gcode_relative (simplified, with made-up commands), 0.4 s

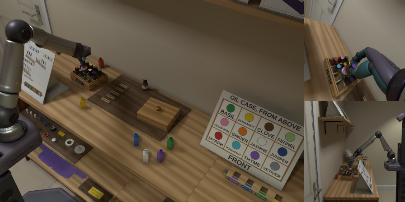R 636 147 179, 20 16 -97, 75 60 26, 14, tips 15 31 124, 24 58 125, 6 61 125, -10 42 56, -22 41 51. Base. Camera -330 -1042 1207, 60 43 -67, 59 -80 2

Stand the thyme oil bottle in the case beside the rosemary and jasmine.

G91 G1 X0.1 Y-0.7 Z-5.1 A0.0 B0.0 C0.0 S0.4
